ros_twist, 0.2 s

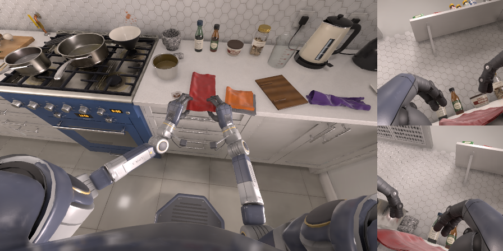R 553 -48 453, 76 53 -37, 43 2 90, 39, tips 15 21 124, 23 74 125, 6 74 125, -10 41 66, -22 39 59. L 553 49 454, 80 -47 -37, -42 -2 -91, 39, tips 15 -19 125, 24 -73 125, 7 -75 125, -10 -40 66, -22 -39 59. Base. Head 6 57. Camera 102 7 970, 54 5 -84, 10 -100 0

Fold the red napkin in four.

right_twist: {linear: {x: -0.008, y: 0.001, z: 0.006}, angular: {x: -0.01, y: 0.07, z: 0.00}}
right_gripper: {position: 0.034}
right_thumb: {thumb_x: 0.000, thumb_y: 0.019, thumb_z: -0.005}
right_index: {index_x: 0.000, index_y: -0.015, index_z: -0.003}
right_middle: {middle_x: 0.000, middle_y: -0.015, middle_z: -0.003}
right_ring: {ring_x: 0.000, ring_y: 0.000, ring_z: 0.000}
right_little: {little_x: 0.000, little_y: 0.000, little_z: 0.000}
left_twist: {linear: {x: -0.006, y: -0.002, z: 0.001}, angular: {x: 0.00, y: 0.09, z: 0.00}}
left_gripper: {position: 0.032}
left_thumb: {thumb_x: 0.000, thumb_y: -0.016, thumb_z: 0.000}
left_index: {index_x: 0.000, index_y: 0.011, index_z: 0.000}
left_middle: {middle_x: 0.000, middle_y: 0.016, middle_z: 0.000}
left_ring: {ring_x: 0.000, ring_y: 0.000, ring_z: 0.000}
left_little: {little_x: 0.000, little_y: 0.000, little_z: 0.000}
cmd_vel: {linear: {x: 0.000, y: 0.000}, angular: {z: 0.00}}
head: {pan: 0.00, tilt: 0.00}
